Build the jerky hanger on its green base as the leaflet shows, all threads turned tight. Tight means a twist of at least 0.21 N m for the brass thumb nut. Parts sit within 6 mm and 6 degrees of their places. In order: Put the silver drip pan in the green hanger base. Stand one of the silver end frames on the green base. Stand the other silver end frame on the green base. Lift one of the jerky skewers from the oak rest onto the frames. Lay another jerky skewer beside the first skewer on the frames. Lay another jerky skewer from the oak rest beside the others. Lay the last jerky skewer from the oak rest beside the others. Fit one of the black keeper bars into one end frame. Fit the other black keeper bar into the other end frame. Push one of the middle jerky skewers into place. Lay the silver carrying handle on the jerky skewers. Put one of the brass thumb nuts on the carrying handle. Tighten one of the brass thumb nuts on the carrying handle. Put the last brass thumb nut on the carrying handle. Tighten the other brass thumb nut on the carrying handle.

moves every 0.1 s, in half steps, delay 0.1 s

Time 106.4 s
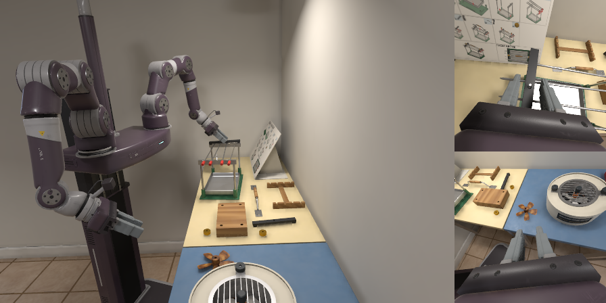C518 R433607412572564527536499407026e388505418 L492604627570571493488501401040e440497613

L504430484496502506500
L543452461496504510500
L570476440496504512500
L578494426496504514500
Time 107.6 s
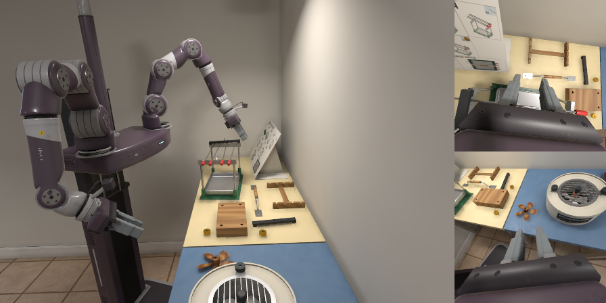C518 R433607412572564527536499407026e388505418 L519593585550586490487496401040e458483580

L529516401504496508500
L527518401504496504500
L525522401506494502500
L523524403506494500500
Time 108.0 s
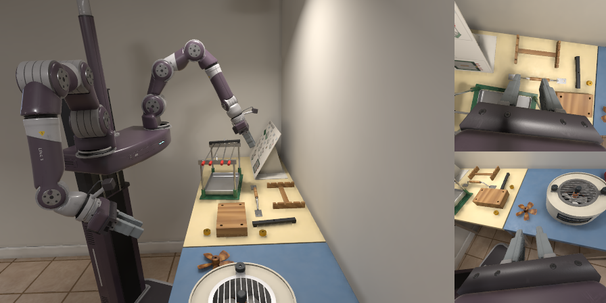C518 R433607412572564527536499407026e388505418 L526596563545589495491499400040e464486566

L519530403504494498500
L517534405504494496500
L515540406504494494500
L513544408502494492500
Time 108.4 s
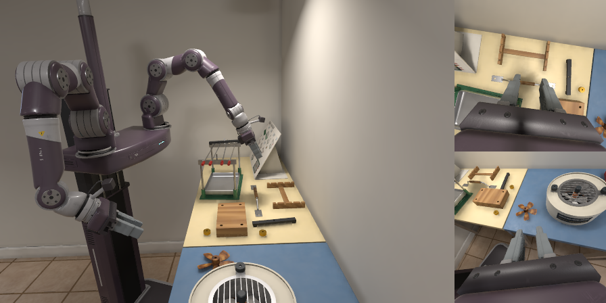C518 R433607412572564527536499407026e388505418 L531603542545589501496504400040e464497551

L509550410502492490500
L509552412500492488500
L508556416498494488500
L508562418498496488500
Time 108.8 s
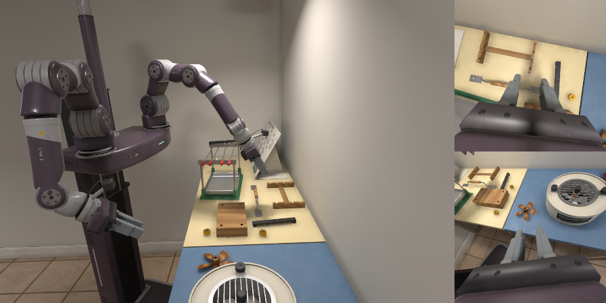C518 R433607412572564527536499407026e388505418 L534614521550586506502506400040e463512539

L508568420496496488500
L508572424496494488500
L510572434496496488500
L510574446494498490500
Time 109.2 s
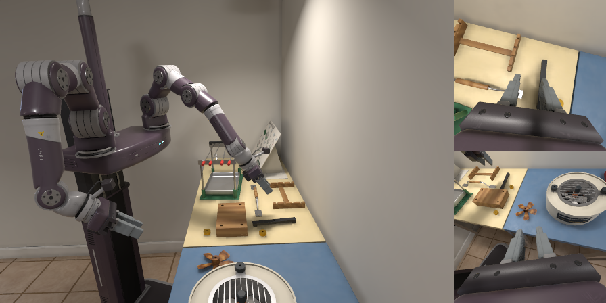C518 R433607412572564527536499407026e388505418 L535629503556583507507504400040e464531528

L511568464494498492500
L513560480496498492500
L514544494
L510532502
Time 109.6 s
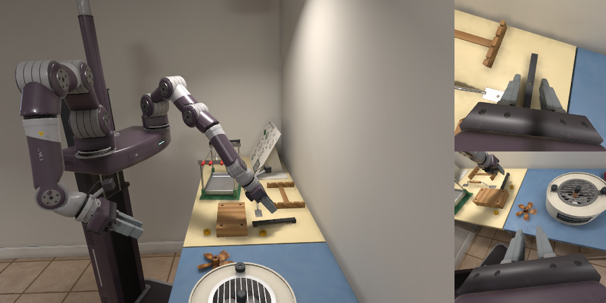C518 R433607412572564527536499407026e388505418 L538643494560580507510501400040e464550522

L506518504
hold
L500500504
hold
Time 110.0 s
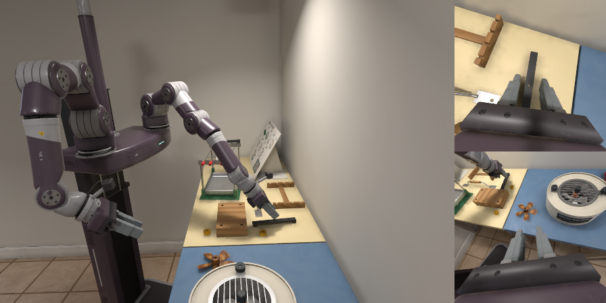C518 R433607412572564527536499407026e388505418 L539648494561579506510500400040e465555522

hold
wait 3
L500496504
hold
L498498504
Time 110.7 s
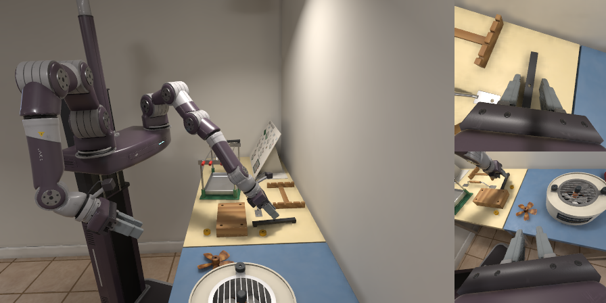C518 R433607412572564527536499407026e388505418 L540648494561579506509500400040e465555523

hold
hold
L500514500
L500528500498502500500
L504534500
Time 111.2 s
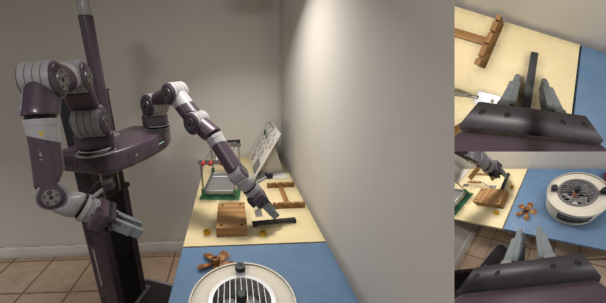C518 R433607412572564527536499407026e388505418 L540648494561579506509500400040e465556522

L508534502
L506526504
L504516502
L502508502
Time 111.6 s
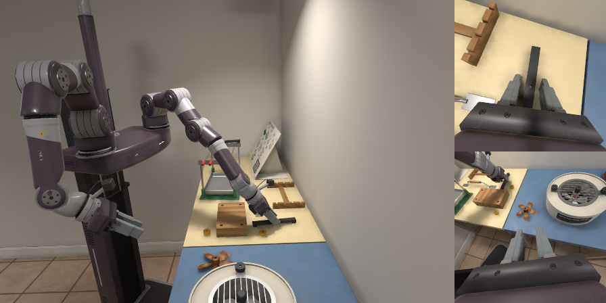C518 R433607412572564527536499407026e388505418 L541657494561579505509499400040e466564523

hold
hold
hold
L500500502500500500460
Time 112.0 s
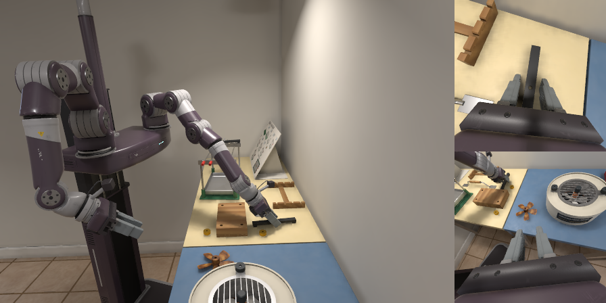C518 R433607412572564527536499407026e388505418 L541658494561579505508499400040e466565523

hold
hold
hold
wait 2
L498480504
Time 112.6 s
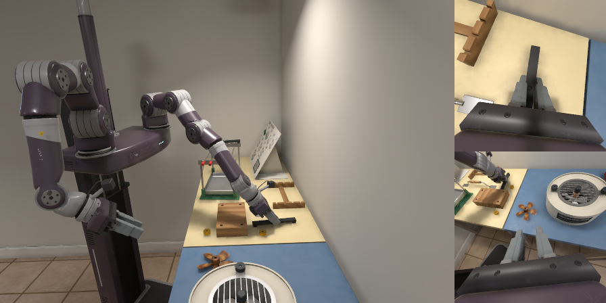C518 R433607412572564527536499407026e388505418 L541658494561579505508499400018e466565523

L496460504
L488436498500502500500
L472422497500504500500
L448418492500504500500
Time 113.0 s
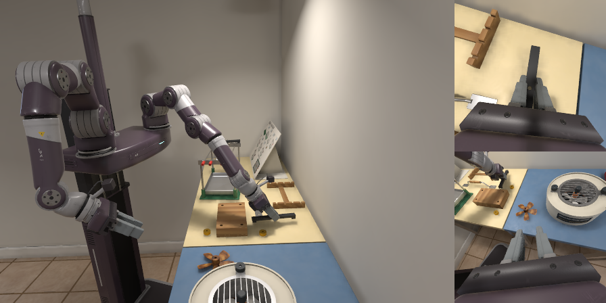C518 R433607412572564527536500407026e388505418 L540651494561579504507499400018e465557523

L428426488502506502500
L418430484502506502500
L418432484502506502500
L420430486502508502500
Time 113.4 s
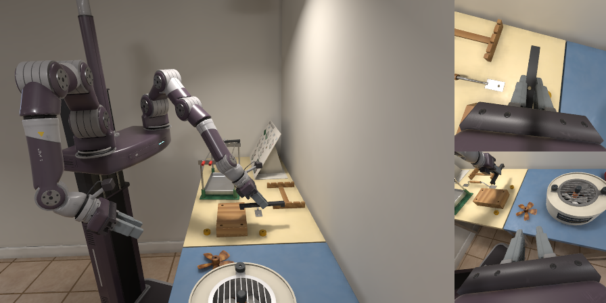C518 R433607412572564527536500407026e388505418 L527634491562579501503499400018e456539523

L422428486502508502500
L422424486500508500500
L424424486500508500500
L426424486502506502500
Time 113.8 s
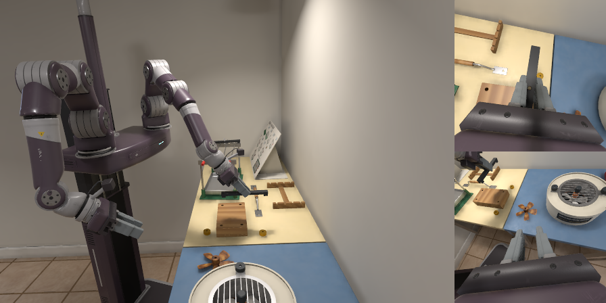C518 R433607412572564527536500407026e388505418 L510619487562578498497499400018e444523526

L426422486502506502500
L428422488502506502500
L432426490502506502500
L442436490
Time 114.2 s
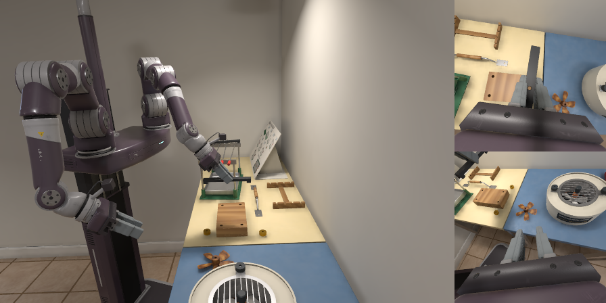C518 R433607412572564527536500407026e388505418 L494602484562579495491500400018e433508530

L452446491500502500500
L464460495500502500500
L474470497
L486482498
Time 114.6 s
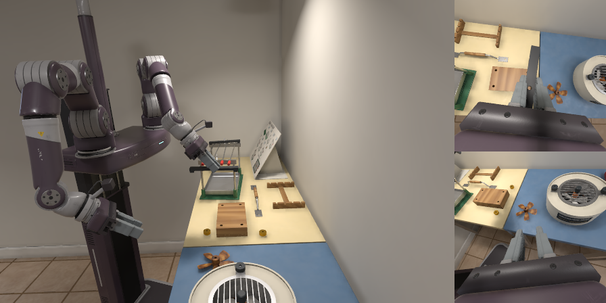C518 R433607412572564527536499407026e388505418 L483591482562579493489500401018e427500533

hold
hold
hold
B498506500
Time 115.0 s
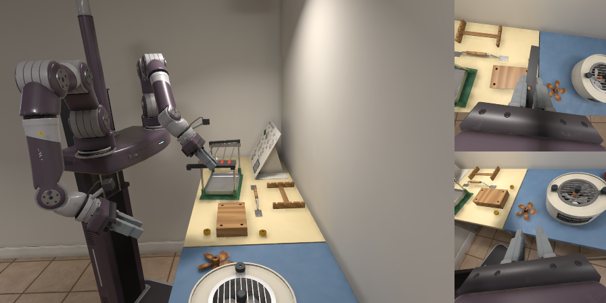C518 R433607412572564527536499407026e388505418 L482589481561579493489500401018e426499534

L498498502 B495517500
B491528499
B487539499
B485548499
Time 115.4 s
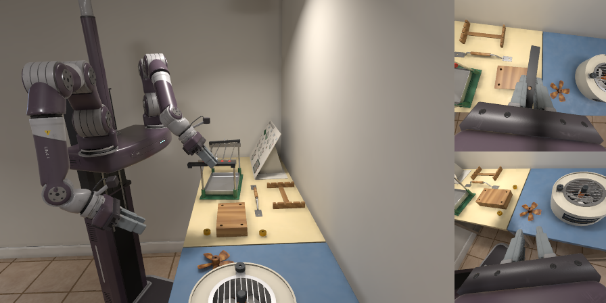C518 R433608420572564527536500407026e388505426 L482589489561579494489501401018e426498541

B483555499
B481559499
B480562499
B480561498
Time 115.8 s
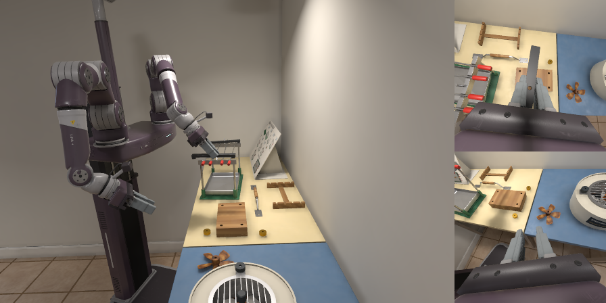C518 R434607446572564527535499406026e389505449 L483589515561579493488500401018e427498564

B481558498
B483554499
B485547499
B488537499
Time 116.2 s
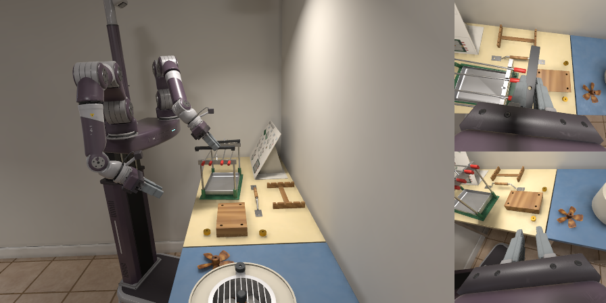C518 R434607472572564526535499406026e389505476 L483589541561579493488500401018e428499590

B491527500
L500500494502500500500 B495515500
hold
hold
